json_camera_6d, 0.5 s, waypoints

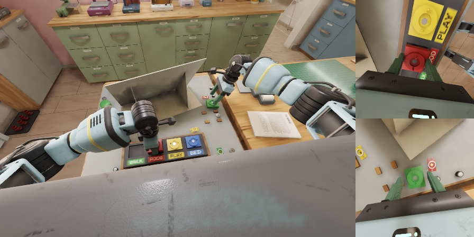R 195 -113 728, -34 56 75, -3 -81 59, 63. L -98 113 575, 1 58 81, 17 80 -57, 54. Base. Head -9 54. Camera 598, 0 -59 -81
{"right": {"position": [0.195, -0.113, 0.728], "rotation": [-0.938, -0.180, -0.296, -0.032, -0.807, 0.590], "gripper": 0.063}, "left": {"position": [-0.098, 0.113, 0.575], "rotation": [0.985, -0.146, 0.095, 0.174, 0.800, -0.574], "gripper": 0.054}, "base": [0.000, 0.000, 0.000], "head": [-0.157, 0.944]}

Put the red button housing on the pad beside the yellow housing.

{"right": {"position": [0.195, -0.113, 0.728], "rotation": [-0.938, -0.179, -0.296, -0.032, -0.807, 0.590], "gripper": 0.063}, "left": {"position": [-0.098, 0.121, 0.587], "rotation": [0.985, -0.145, 0.095, 0.173, 0.800, -0.574], "gripper": 0.044}, "base": [0.000, 0.000, 0.000], "head": [-0.157, 0.944]}
